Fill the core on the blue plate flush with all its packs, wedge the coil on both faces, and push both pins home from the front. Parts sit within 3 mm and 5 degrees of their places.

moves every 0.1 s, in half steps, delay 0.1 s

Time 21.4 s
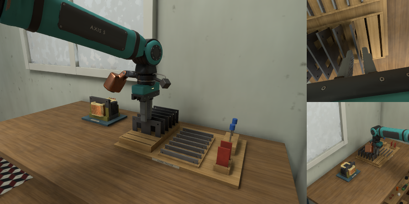C516 R495563404500600500451500413020

hold
R499498498500500500480
hold
hold
hold
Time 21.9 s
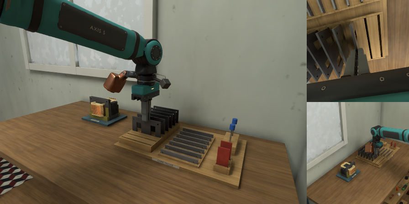C516 R495563404500600500451500413004

R499488498
R499474498
R499444498
R496410498
R492384503
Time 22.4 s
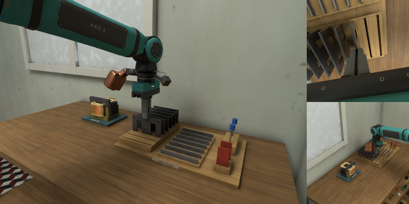C516 R495560404500600500451500413003

R485374510
R469386529
R449406549
R428434568
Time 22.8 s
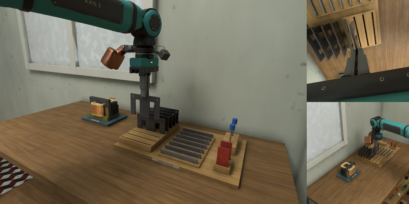C516 R492539406500600500451500413003

R415462580
R409484586
R408494587
R406496589
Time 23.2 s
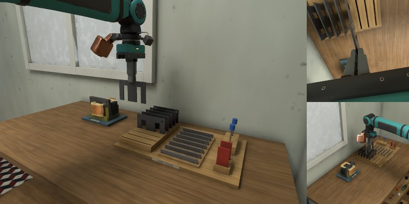C516 R479531420500600500451500413003

R406496589
R406496589
R406498589
R406498589
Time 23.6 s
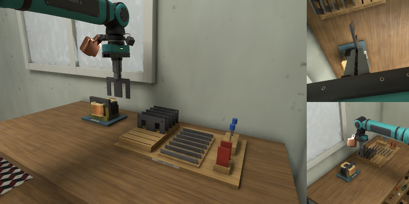C516 R462531436500600500451500413003

R406498589
R415504580
R429512565
R451520545
